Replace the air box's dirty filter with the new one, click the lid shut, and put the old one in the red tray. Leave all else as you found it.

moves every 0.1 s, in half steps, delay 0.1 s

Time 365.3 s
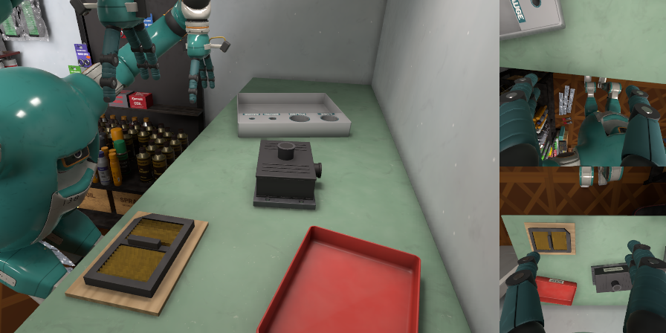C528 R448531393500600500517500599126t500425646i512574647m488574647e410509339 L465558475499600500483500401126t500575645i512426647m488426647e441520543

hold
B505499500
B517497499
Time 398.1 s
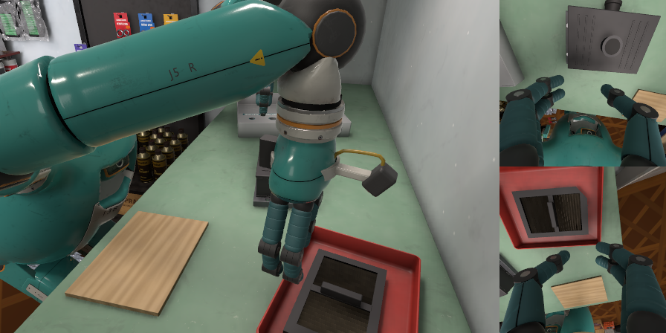C528 R512562320500600500455500411038t500472645i512527647m488527647e441525315 L507554431495600500494499400054t500536645i512465646m488465647e483514498

hold
hold
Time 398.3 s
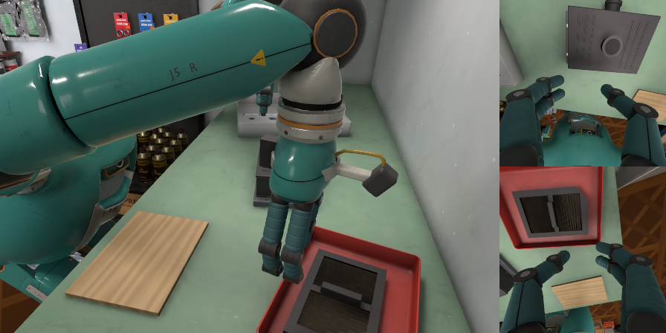C528 R512562320500600500455500411038t500472645i512527647m488527647e441525315 L507554431495600500494499400054t500536645i512465646m488465647e483514498

hold
hold
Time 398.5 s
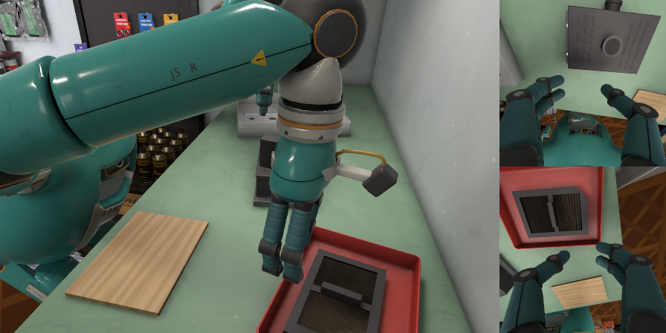C528 R512562320499600500455500411038t500472645i512527647m488527647e441525315 L507554431494600500494499400054t500536645i512465646m488465647e483514498

hold
hold
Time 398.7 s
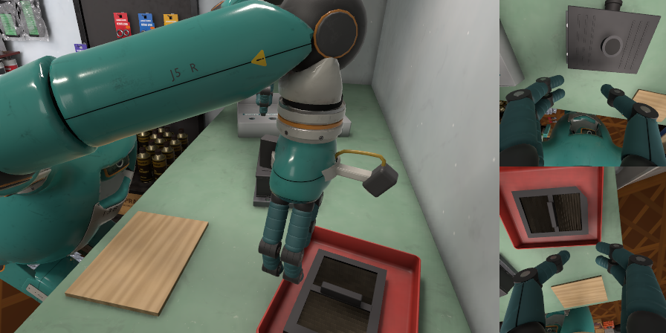C528 R512562320499600500455500411038t500472645i512527647m488527647e441525315 L507554431494600500494499400054t500536645i512465646m488465647e483514498

hold
hold
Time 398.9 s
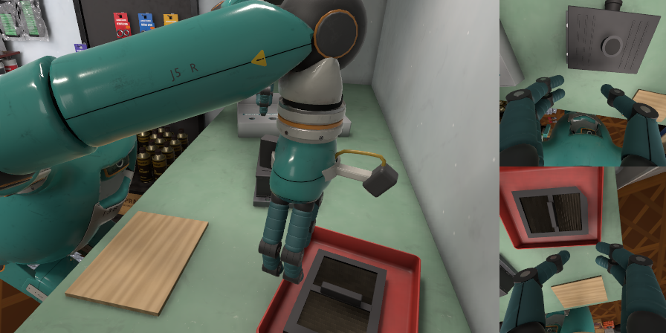C528 R512562320499600500455500411038t500472645i512527647m488527647e441525315 L507554431494600500494499400054t500536645i512465646m488465647e483514498

done
